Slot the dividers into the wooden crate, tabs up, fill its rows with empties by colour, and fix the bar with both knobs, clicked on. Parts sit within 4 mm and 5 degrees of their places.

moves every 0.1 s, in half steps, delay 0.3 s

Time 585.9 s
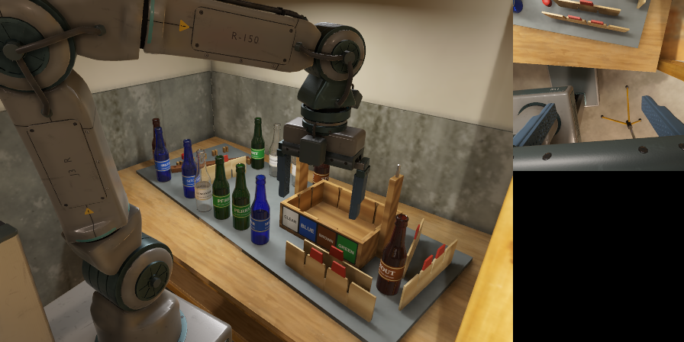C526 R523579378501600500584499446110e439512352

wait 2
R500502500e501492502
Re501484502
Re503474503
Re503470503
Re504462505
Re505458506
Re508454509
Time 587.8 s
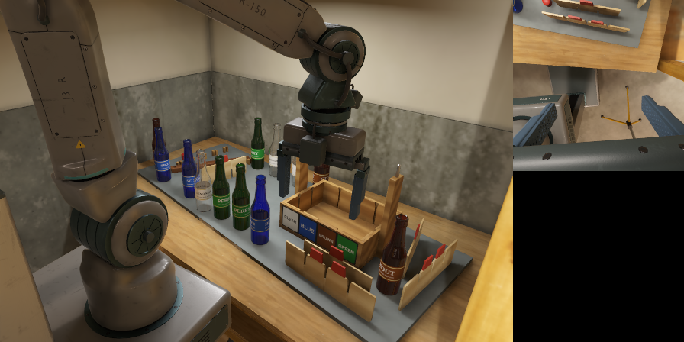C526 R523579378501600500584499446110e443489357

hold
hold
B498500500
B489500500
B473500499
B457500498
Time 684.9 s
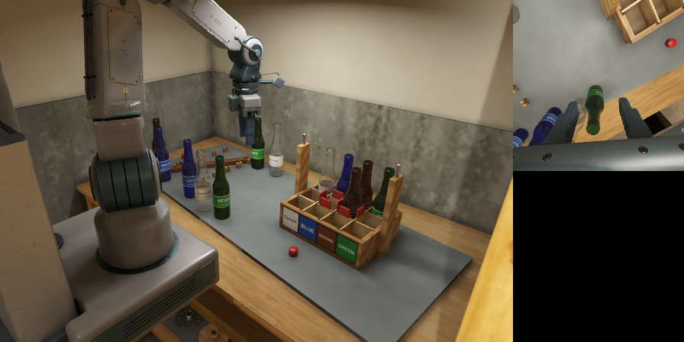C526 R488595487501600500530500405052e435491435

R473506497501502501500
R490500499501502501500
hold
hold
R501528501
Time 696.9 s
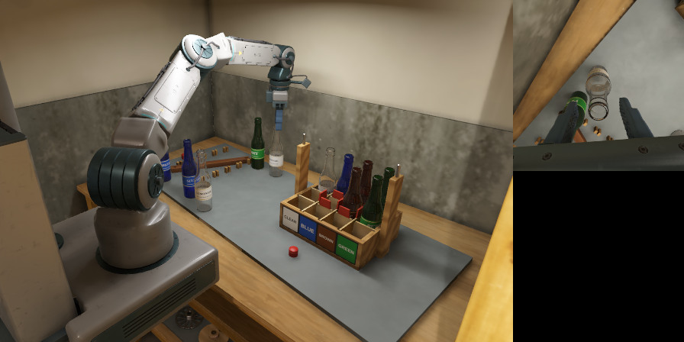C526 R516612555499600500499500400053e458543490

R500500500500500500460
R500500500500500500460
R500500500500500500460
R500500500500500500473
hold
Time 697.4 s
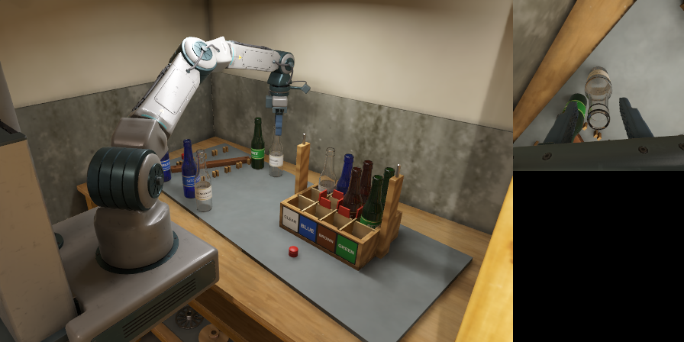C526 R516614555500600500499500400051e458543491

hold
R500472500
R501444496
R500416479
R497408453
R492424420
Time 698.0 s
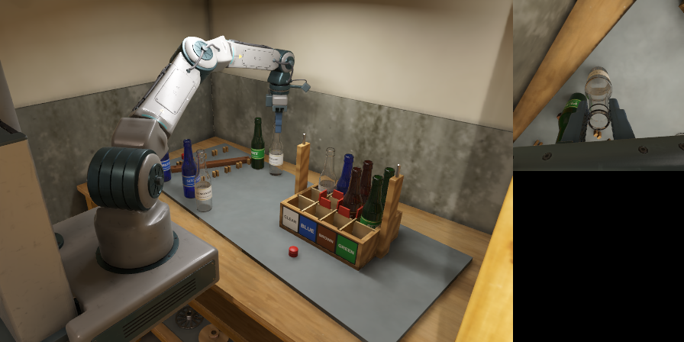C526 R516611555499600500499500400026e458543490

R489450387e441406449
R487470369e439408439
R490472363e449412431
R492474360e461418424
R494476359e468424419
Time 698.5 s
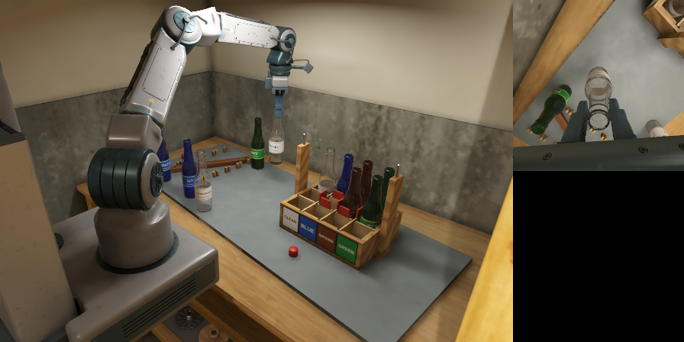C526 R515594537500600500499500400026e451525481

R499478358e478432415
R506476360e488438413
R522474363500500500500e501448419
R537476371
R563476392
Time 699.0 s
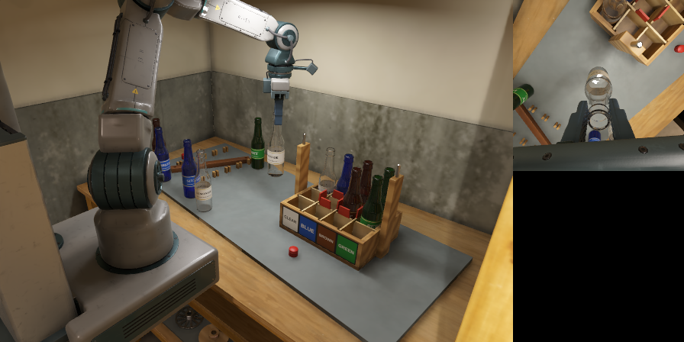C526 R514587498500600500499500400026e440502457

R587480423499500499500
R598490473
R591502516
R568510538
R543514536
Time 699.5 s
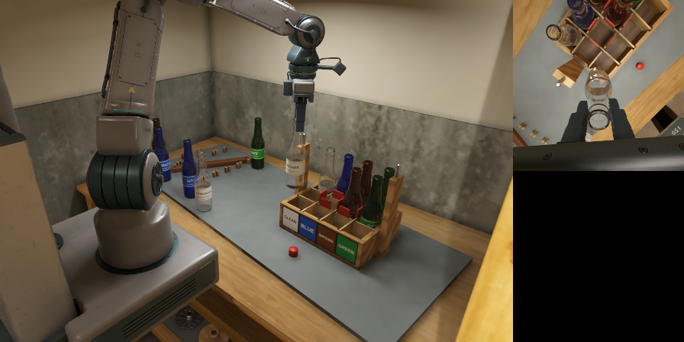C526 R528582475500600500499500400026e446497448

R519508523
R505502510
hold
hold
R500512500e496506510
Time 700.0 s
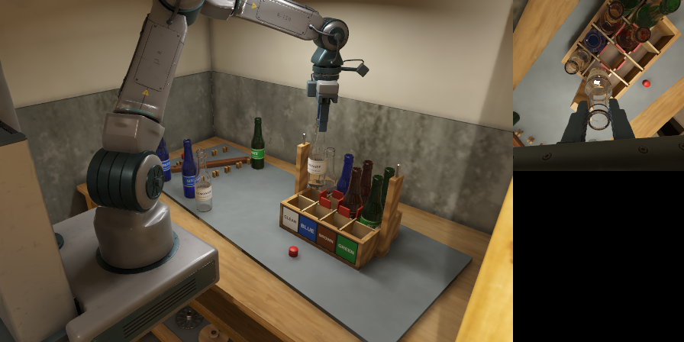C526 R541584482500600500499500400026e458505459

R497526503499500499500
R497542503
R499552501
R500564497
R500570500
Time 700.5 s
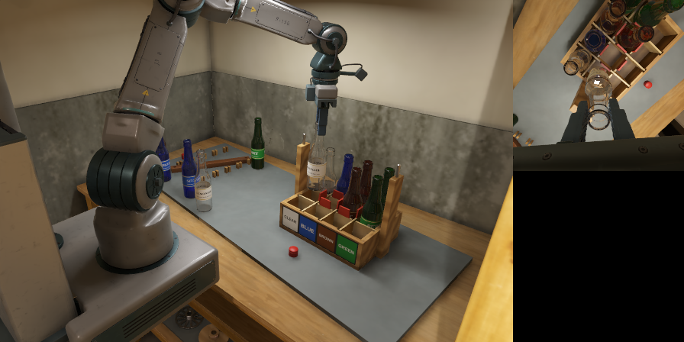C526 R540588482501600499499499400026e458506460

R500568500
R500562500
R500546500
R499530499
R499514499
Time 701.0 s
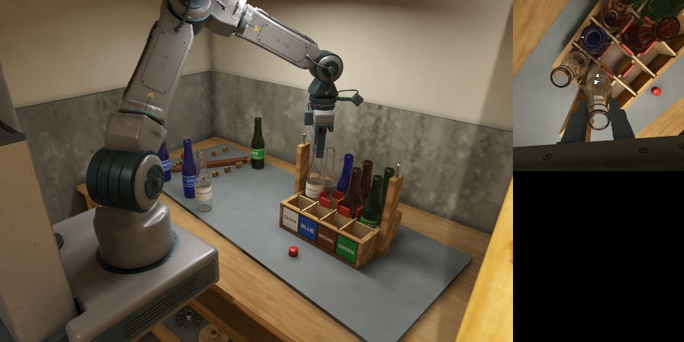C526 R540605482501600499499499400026e460511465

hold
hold
hold
R500498500501500499512
hold
R500500500500500500500
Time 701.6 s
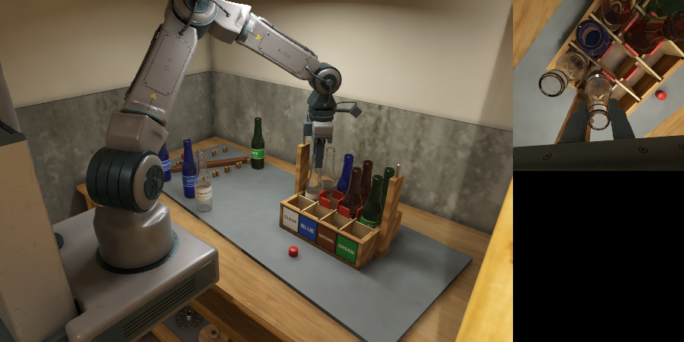C526 R540610482501600499499499400026e462513467

hold
hold
hold
hold
hold
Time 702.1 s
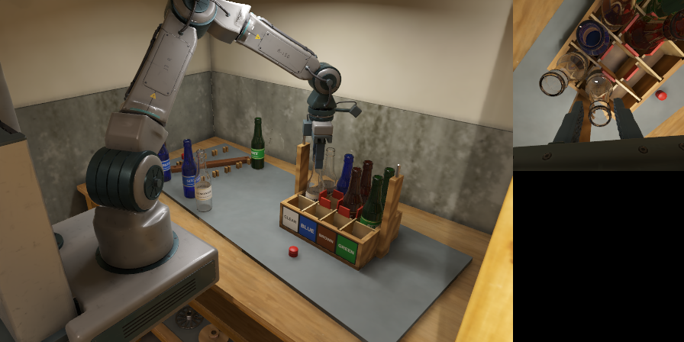C526 R540610482501600500499500400038e462513466

hold
hold
hold
hold
hold
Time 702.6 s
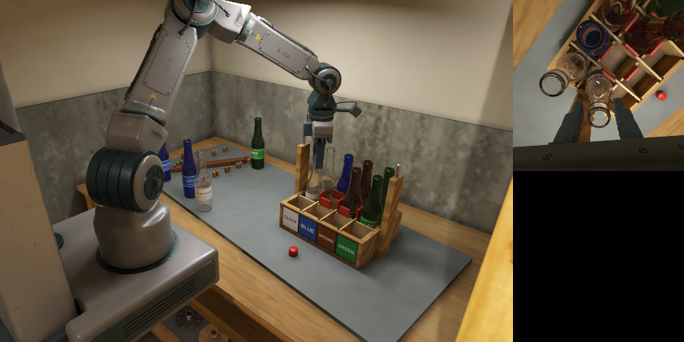C526 R540610482501600500499500400038e462513466

hold
hold
R500474500e491494498
R500444500e484484488
R497408500e478472474
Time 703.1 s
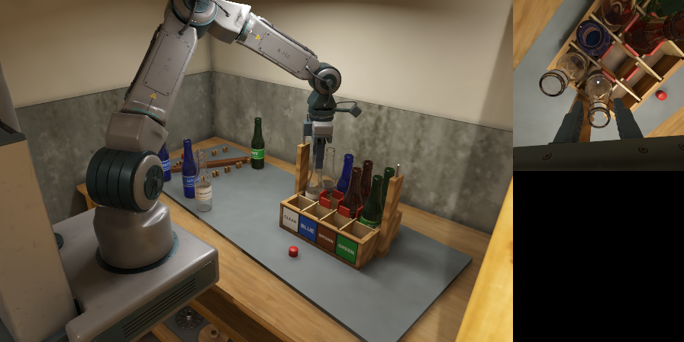C526 R540610482501600500499500400038e462513466

R489392501e470464465
R459398506500496500500e451458458
R425424510500492500504e436454455
R393468516499490501500
R376504520499490501508
